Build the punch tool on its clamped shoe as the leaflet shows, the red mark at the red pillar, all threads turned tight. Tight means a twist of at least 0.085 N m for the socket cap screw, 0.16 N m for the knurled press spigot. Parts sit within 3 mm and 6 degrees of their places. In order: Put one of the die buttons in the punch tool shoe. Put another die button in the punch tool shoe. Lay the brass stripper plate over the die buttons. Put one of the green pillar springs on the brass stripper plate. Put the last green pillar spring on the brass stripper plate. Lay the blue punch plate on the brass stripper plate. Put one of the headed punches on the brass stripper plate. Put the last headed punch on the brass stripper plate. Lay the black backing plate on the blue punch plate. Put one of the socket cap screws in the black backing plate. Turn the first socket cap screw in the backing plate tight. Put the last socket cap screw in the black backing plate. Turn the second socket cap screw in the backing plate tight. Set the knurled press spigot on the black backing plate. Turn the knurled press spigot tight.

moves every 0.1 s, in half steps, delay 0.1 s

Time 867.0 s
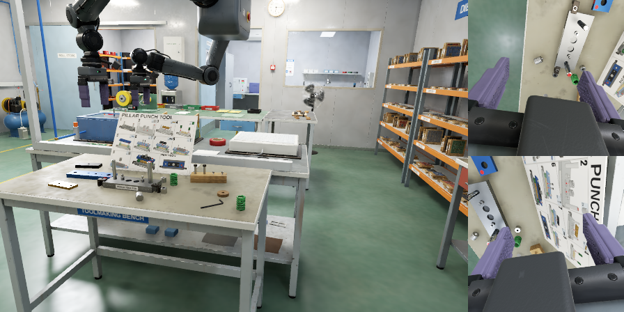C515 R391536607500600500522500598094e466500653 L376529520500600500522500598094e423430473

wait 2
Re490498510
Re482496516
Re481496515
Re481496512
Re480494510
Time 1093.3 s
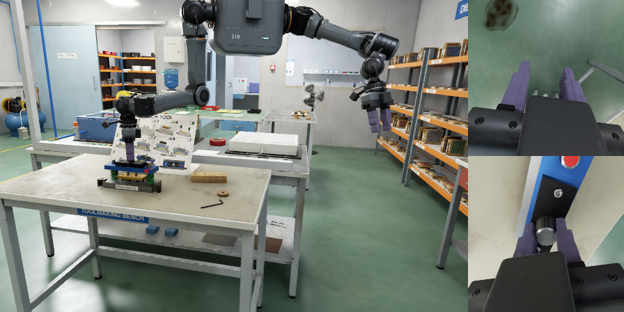C515 R395585545500600500514500401027e458522593 L627543501518595474406508465042e646467585

R500500500
hold
hold
R500500500500502500510
hold
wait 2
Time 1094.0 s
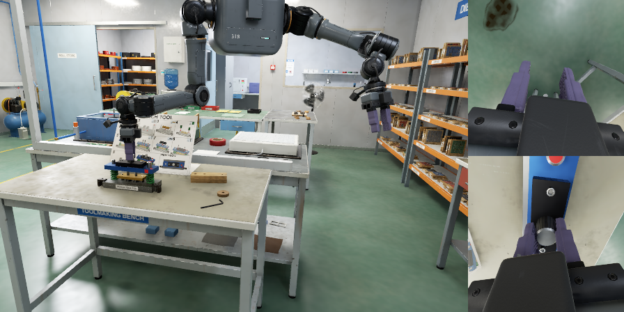C515 R395585545500600500508500400028e458522593 L627543501518595474406508465042e646467585

hold
hold
R498482499
R496452499e444494570
R485434494501484504540
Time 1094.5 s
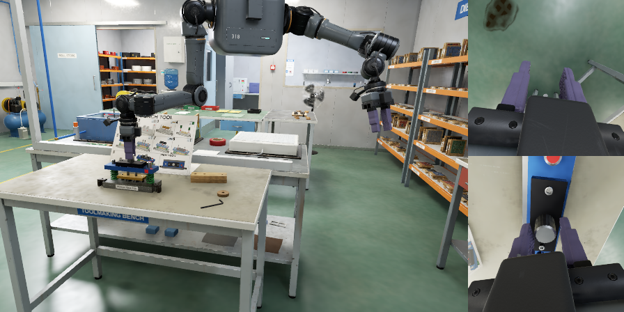C515 R395582544499600500507500400037e455522595 L628542501518595474406508465042e646467585

R470432480499458510540
R455438465496438515540
R449444459495430519538
R452454462493434517500
R461464469493448512500
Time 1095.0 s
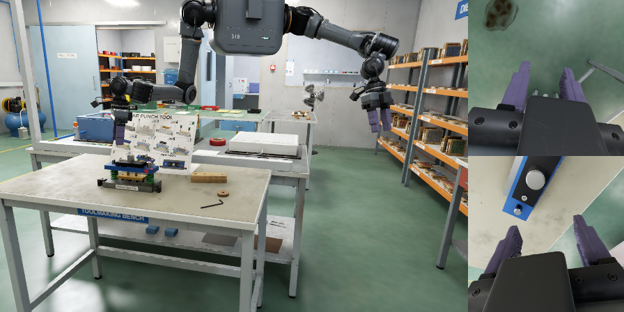C515 R385565537487599494553502415078e442520604 L627543501518595474406508465042e646467585

R476476481495466509500
R489490493
hold
hold
hold
R507506504501492498464
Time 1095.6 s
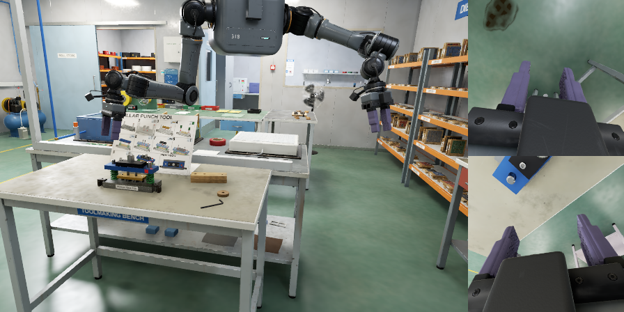C515 R380560533484598489569503428080e445521599 L627543501518595474406508465042e646467585

R514512508501482496500
R521518514503476495500
R524522517506470493500
R524522519508468494500
R524522517508468494500
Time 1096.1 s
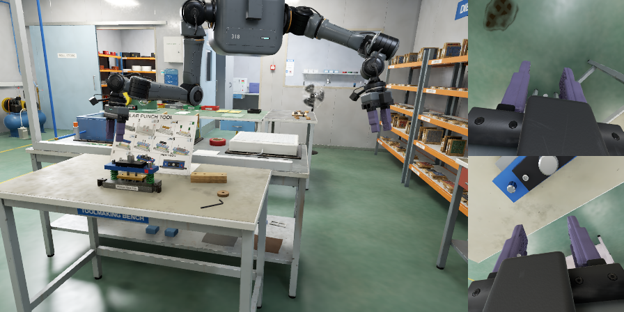C515 R384564536490599489581502442049e451521599 L627543501518595474406508465042e646467585

R524522519507468496500
R524522519507468496500
R524522519507468496500
R524524519509470496500
R522528518509470496500
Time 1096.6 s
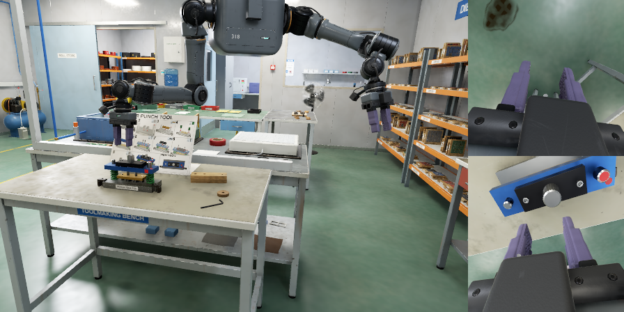C515 R391570541497600494595501470044e456521601 L627543501518595474406508465042e646467585

R519534515507474498500
R514538510504484499500
R507538504502492499500
R502538501
R500536500
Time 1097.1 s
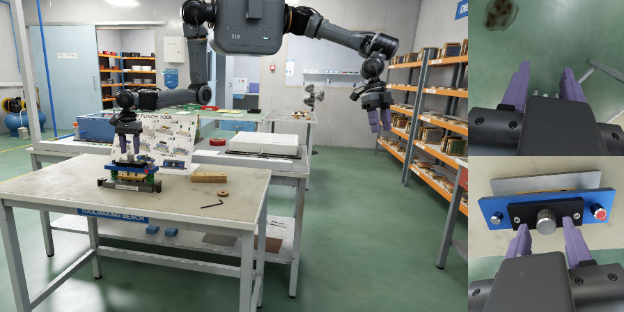C515 R395580545500600500599500489044e460521601 L628543501518595474406508465042e646467585

R502522501
R500506500
hold
R500500500500500500460
R500500500500500500460
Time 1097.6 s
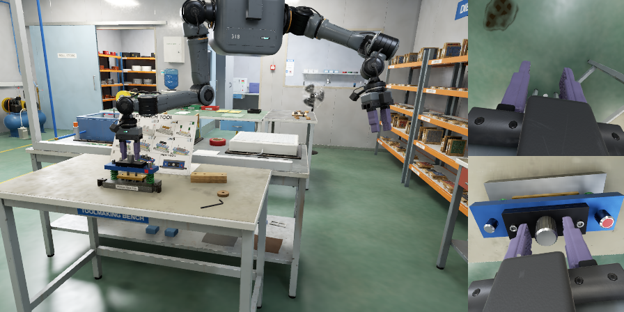C515 R395585545500600500599500489044e463521598 L627543501518595474406508465042e646467585

R500500500500500500460
hold
R500500500500500500470
hold
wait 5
R500500500500526500500
